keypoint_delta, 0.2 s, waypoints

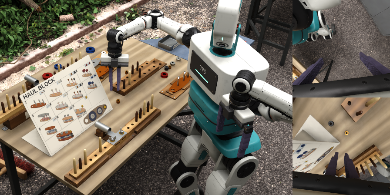R -97 1182 1594, 1 98 -21, 100 -1 2, 22. L 343 997 1055, 0 100 0, 40 0 -92, 128. Base. Camera 1319, 3 61 79, 100 -5 0

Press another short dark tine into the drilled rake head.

R518502562500501500500501500 L500500500500500500500500500 B500500500
